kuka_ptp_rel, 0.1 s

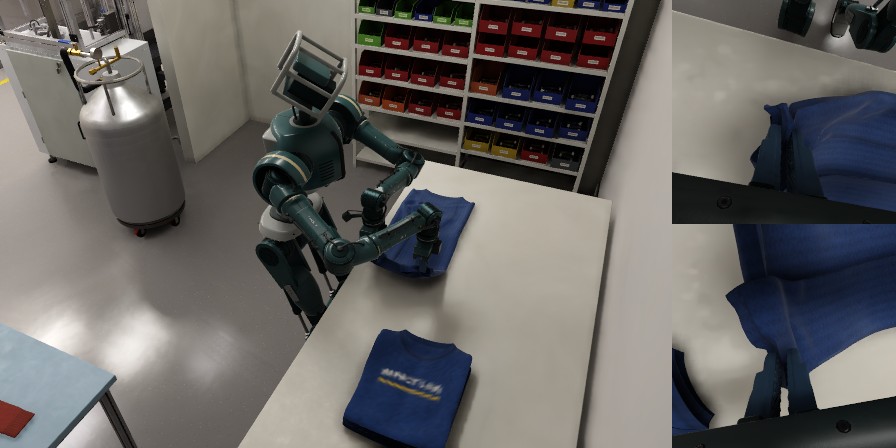R joints 70 30 -71 90 72 -98 55, 496 -135 940, -1 -1 -100, 0 100 -1, 8. L joints 71 -8 -83 93 71 -100 98, 317 -130 943, -1 0 -100, 0 100 0, 7. Torso joints 429. Base. Camera 808 -1398 2156, -34 70 -63, 91 42 -3

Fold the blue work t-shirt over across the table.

R: PTP_REL {A1 0.96, A2 -0.86, A3 0.37, A4 -0.17, A5 0.62, A6 -1.06, A7 0.66}
R: GRIP(7.9)
L: PTP_REL {A1 1.90, A2 0.89, A3 0.03, A4 1.32, A5 2.09, A6 0.15, A7 0.75}
L: GRIP(4.6)
SET_torso({t1 -1.1})
